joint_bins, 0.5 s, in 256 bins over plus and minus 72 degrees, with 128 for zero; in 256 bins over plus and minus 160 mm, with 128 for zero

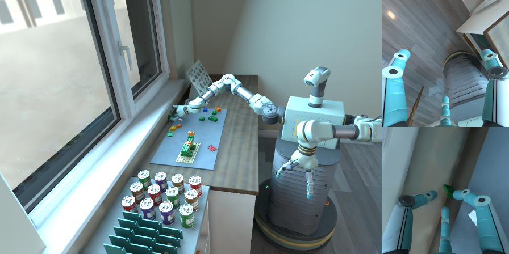R joints 58 126 -85 99 -163 74 81, 53 -889 48, -16 -86 -49, 6 48 -87, 37, tips 0 -27 147, 23 13 146, -23 13 147. L joints 118 6 -99 72 -100 115 -63, 510 -16 130, 0 0 -100, 0 -100 0, 142, tips 0 82 147, 71 -41 147, -71 -41 147. Torso joints 122. Base. Camera 1325 -52 841, -75 -41 -51, -44 89 -7

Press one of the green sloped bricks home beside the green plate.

130 126 126 123 129 124 128 67 128 128 128 128 128 128 128 128 128 128 128 128 128 128 128 128 255 128 128 128 128 128 128 128 128 128 128 128 128 128
